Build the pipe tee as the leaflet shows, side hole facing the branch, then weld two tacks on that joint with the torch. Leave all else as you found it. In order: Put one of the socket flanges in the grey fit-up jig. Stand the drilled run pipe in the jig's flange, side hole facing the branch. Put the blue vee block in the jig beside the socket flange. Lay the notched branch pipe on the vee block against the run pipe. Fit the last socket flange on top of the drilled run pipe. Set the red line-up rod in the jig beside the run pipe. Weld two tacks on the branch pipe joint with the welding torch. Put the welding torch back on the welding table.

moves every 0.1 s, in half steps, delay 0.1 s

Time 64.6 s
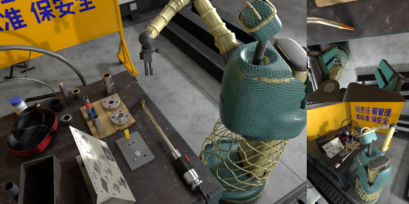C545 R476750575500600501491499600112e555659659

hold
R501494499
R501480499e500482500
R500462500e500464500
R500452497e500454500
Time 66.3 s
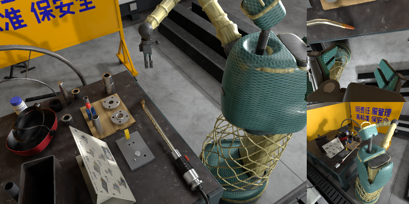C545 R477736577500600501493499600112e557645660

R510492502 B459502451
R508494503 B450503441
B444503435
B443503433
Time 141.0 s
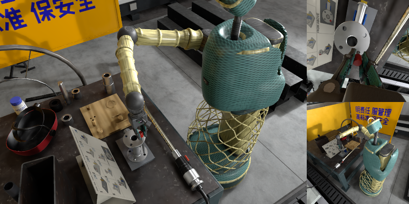C545 R467751443502600500587499549022e450679562

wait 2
R503504500
R503508500e497512500
R500510500
R500508500
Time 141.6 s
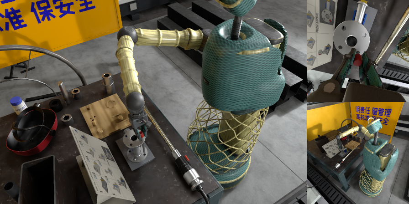C545 R468752443502600500587499549022e450680562

R500508500
R500510500
R500510500
R500510500
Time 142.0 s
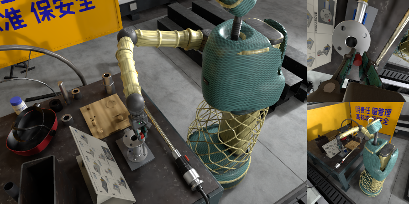C545 R467754443502600500587499549022e450682562

R503510500
R503508500
R500508500
R500510500
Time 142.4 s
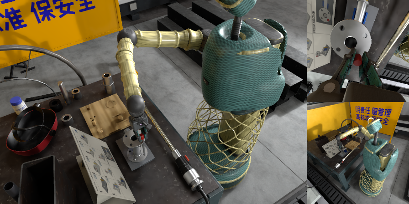C545 R468757443502600499587499549022e450683562

R500510500
R503508500
R503508500
R500508500
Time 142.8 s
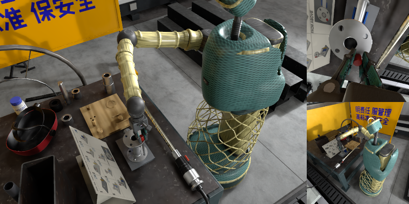C545 R468759443502600500587499549022e449684562

R500498500
hold
hold
hold
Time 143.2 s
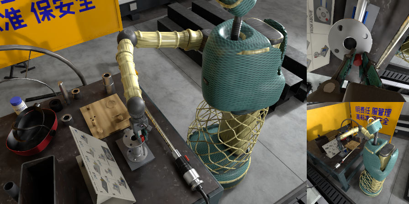C545 R468759443502600499587499549022e449684562

hold
hold
R500500500500500500518
hold
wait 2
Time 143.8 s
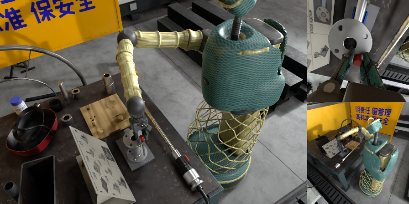C545 R468759443502600499587499549038e449684562

R500500500500500500513
R500490500
R500472500500500500521
R501456499
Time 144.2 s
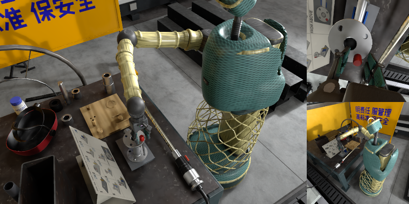C545 R468759443502600499587499549053e449684562

R503446500500500500516
R500450500
R500462500
R500480500
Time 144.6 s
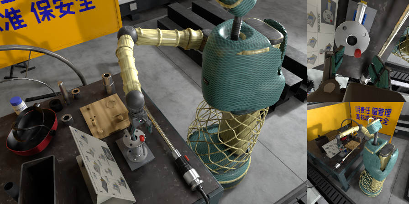C545 R468748443502600499587499549081e451678563

hold
hold
hold
B497500503
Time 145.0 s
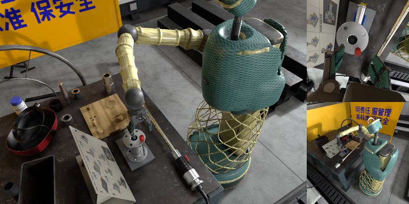C545 R468746443502600499587499549081e451677563

B491500513
B482500525
R506496497 B473499537
R509496498 B465498549
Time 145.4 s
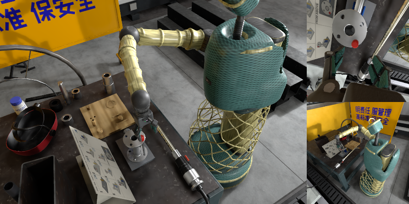C545 R478746439502600499585498553081e454677559

R506498497 B458498558
B453497564
R501498501 B449497570
B445496573
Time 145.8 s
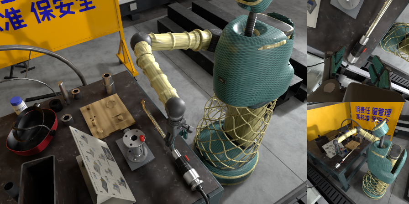C545 R518746424502600500573499568081e471677539

R503498500 B444496576
B445496574
B446496571
B450497566
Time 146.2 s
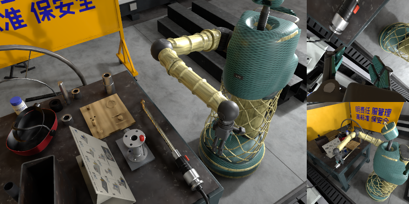C545 R571745418502600500556499583081e498677519

R499500501 B456497558
B462498550
B469499539
R496500501 B478499529
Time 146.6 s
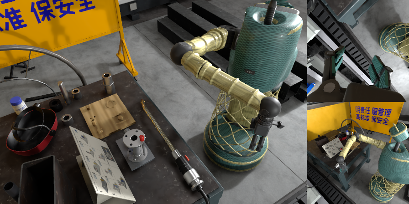C545 R610746422501600501541499591081e523677508

B488499518
B496499509
R495502497 B499500515
B499499533
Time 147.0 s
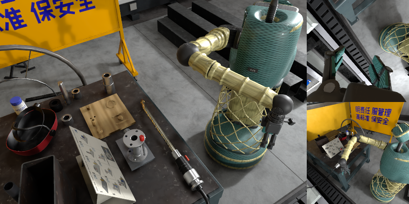C545 R620746424502600501536499593081e531677506

R506498500 B499499549
R510500499 B499499558
B499499561
B499499556
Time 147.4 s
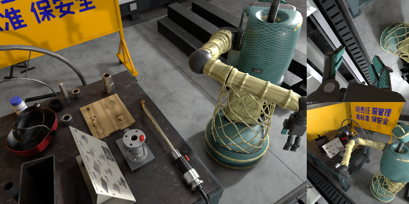C545 R647746420502600501522499598081e544677490

B499499546
B499499529
R497500500
R493498501
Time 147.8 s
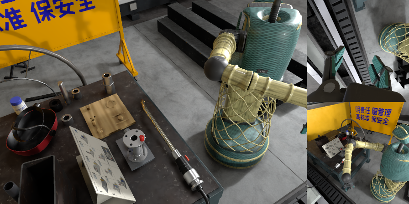C545 R668746420501600501510499599081e560677476

hold
hold
hold
hold
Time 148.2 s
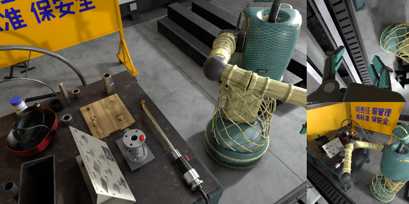C545 R667746420501600501510499599081e560677476

hold
B500500500
R499502499
R490506495499500501500
R479512492496502504500e490510501
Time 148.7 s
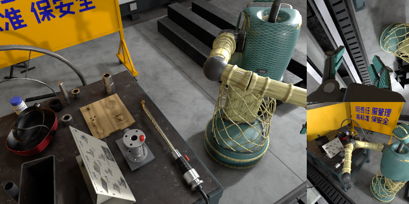C545 R667746420501600501510499599081e560677476

R470518487494504505500e484520501
R461524481493504507500e477526502
R452528479491506511500e477528502
R445532477489506512500e471532504
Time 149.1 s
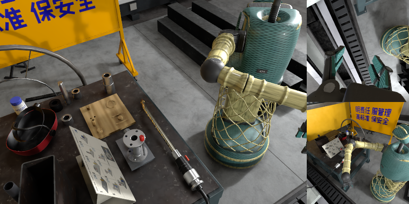C545 R661749417498600497513503599081e556681476

R436538474487506512500e466538507
R425540470485508513500e460542509
R418544471485510516500e458548510
R412546471482512519500e460548512
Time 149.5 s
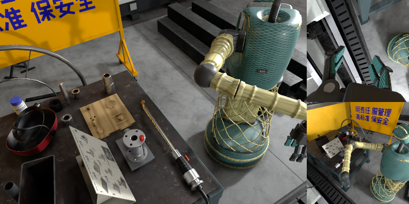C545 R646757411488599488517514598081e549689477

R408548472480512520500e455554516
R401546473478512520500e449558521
R395548476478514520500e449560524
R392548481476514521500e453560526
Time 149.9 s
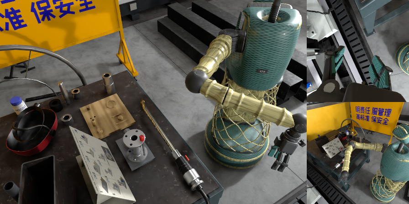C545 R626767405474593476522530593081e539701481

R390546485475514523500e449562530
R390544491475516523500
R390538497473516524500
R391538504472516525500
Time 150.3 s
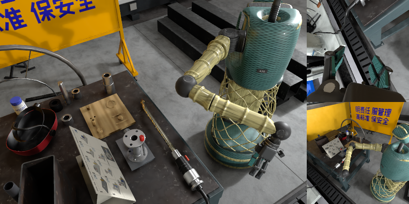C545 R602777401457583464526550582081e527712488

R393530507472516525500
R397526514472516523500
R401522521472516523500
R408518529472514523500
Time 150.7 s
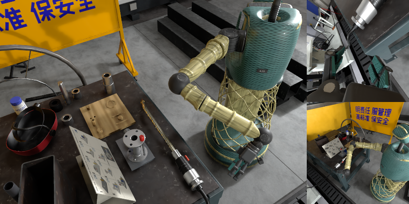C545 R579785402439565454525571566081e519713495

R413514532473514521500
R419512535473512521500e447622566
R427508538473512521500e441716602
R419508548472514523500e448680600
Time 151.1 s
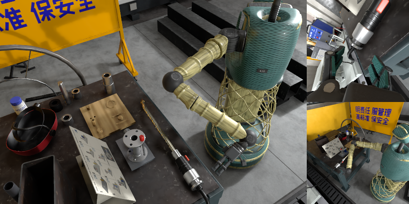C545 R561788408427545449519585549081e510720503

R413500556469514525500e455618591
R426500558470512524500e465566572
R449496545476508519500e478532547
R464498538479506516500e482522537
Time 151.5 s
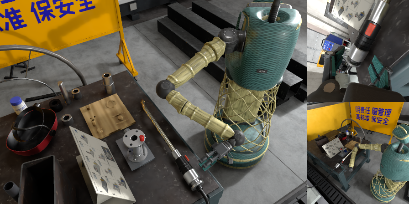C545 R546788418418525449510595530081e501745520

R470496535482506513500e484522536
R474498534484504512500e487518530
R479496527488504511500e489514526
R485496522491502508500
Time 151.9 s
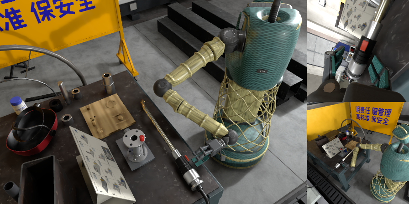C545 R538788426414510450502599517081e497750528

R488496516493502507500
R494500511496502504500
R498500504
hold
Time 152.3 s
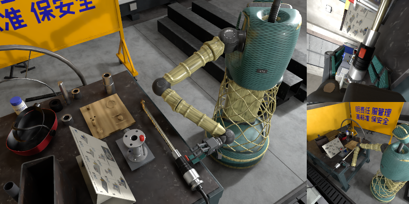C545 R535787430413503451498599511081e496751531

hold
hold
R480512496502500496500
R461522492503502489500e489504523
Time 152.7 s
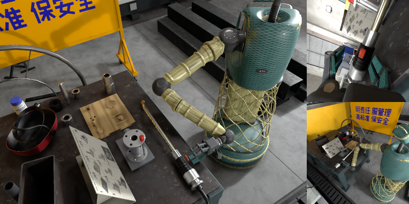C545 R535787430413504451498599511081e496751531

R454524493505502488500e489506526
R458520492505502490500
R460512485503500495500
R459504478500500497500
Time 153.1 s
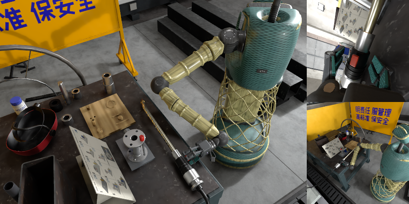C545 R525793428413512453506599515081e493751536

R456500478499500501500
R455498476498500504500
R462494478495498507500
R470494481495498510495
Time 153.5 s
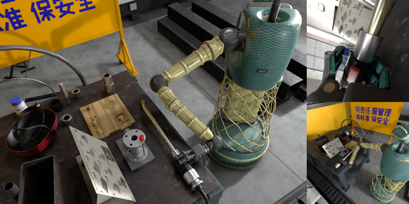C545 R515793422413510453504599513081e492749537

R479496489495498510500
R489498494495498507488
R495498497
R497494497499500501491
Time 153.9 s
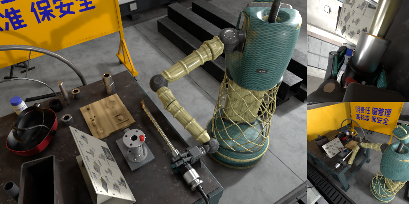C545 R512793420413503451498599510069e492749537

R499496499
R500494500500500500460
R501488499504500502460
R503474497505500503460
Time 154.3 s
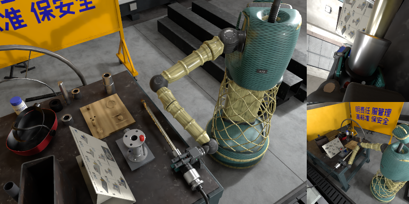C545 R511794420413502451497599511050e492749537

R504464499510500505490
R506456500511500503490e493486507
R507444496508496500490e490480509
R515440489503492500500
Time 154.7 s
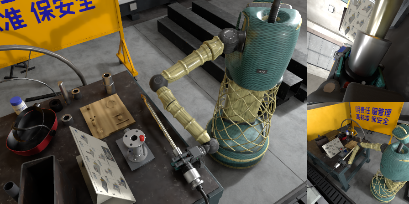C545 R511788419412500452491598515049e492747536

R541438477493488507500
R571440466488486513500
R592442456485486519500
R595444453483486520500e537504440
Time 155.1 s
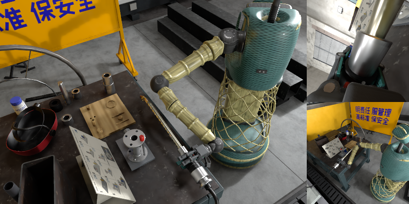C545 R522777413417487446481598505049e494745532

R593446454480486520500
R589448455480484520500
R590446454480484520500
R592446456480486520500e546500443
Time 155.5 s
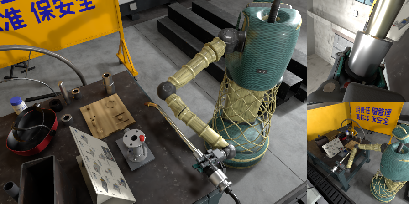C545 R541768403425464444465593487048e504746517

R593444454479486521500e550500442
R593446454477484523500e549510450
R590444454477484523500e549522459
R589446458477484523500e550530463
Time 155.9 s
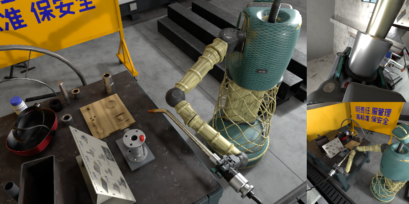C545 R562758392437443447451582470048e516747504

R589452461476484524500e550526466
R585460466476482524500e550528469
R575476476475482525500e544520474
R563492489476480527500e535512476
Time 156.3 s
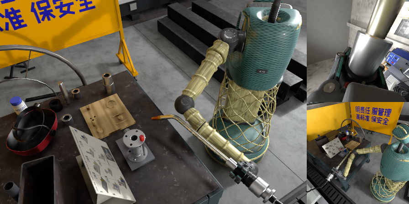C545 R580751384453425454440565454048e528754495

R549512501477480528500e526526490
R538524512477484528500e521536500
R529534520476486530500e520540504
R527536521476484530500e521540503
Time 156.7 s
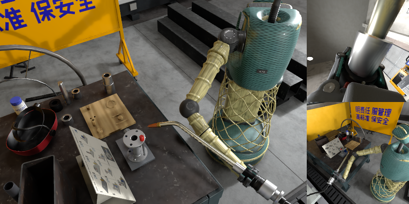C545 R590758385475411463434544439048e535761493

R526534520477482528500e523536501
R523526520479484524500e523530498
R517516517482484519500e519518494
R512502511484484512500e513502491
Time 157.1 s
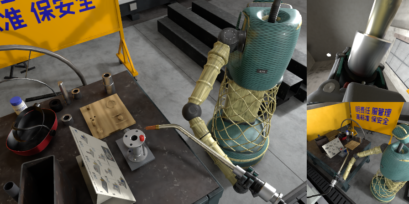C545 R595768389494404474433523430048e539770495

R508490506488488508500e509494489
Re503490492
hold
hold
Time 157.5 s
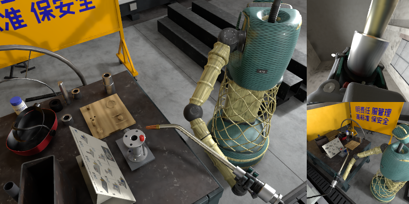C545 R596770389498403478434518427048e541771494

hold
R499484493497486500500
R494486484502482496500
R491486481503482495500
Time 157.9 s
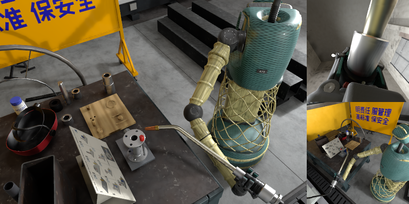C545 R596771388498403476436520426048e542771494

R490486482503484495500
R492484485502486496500
R493484490501488499500
R499482496
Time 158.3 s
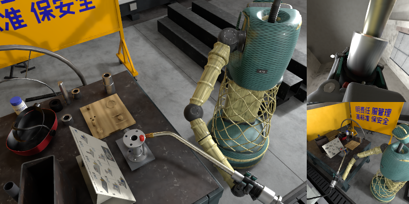C545 R593771384495405470442527423048e542771494

hold
R503482503496492501500
hold
hold
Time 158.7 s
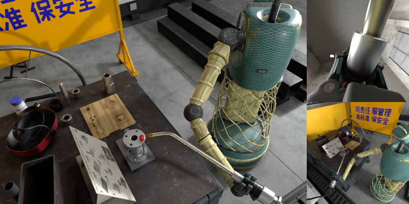C545 R593771383495405469442528423048e542771494

hold
R500484500494490500500
R497486500
R497486500494490500500
R500484500494490500500
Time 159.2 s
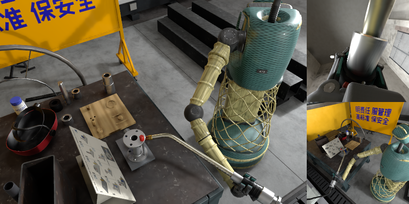C545 R592772383494405470443528423048e542771494

R500484500
R500486500496490501500
R500484500496490501500
hold
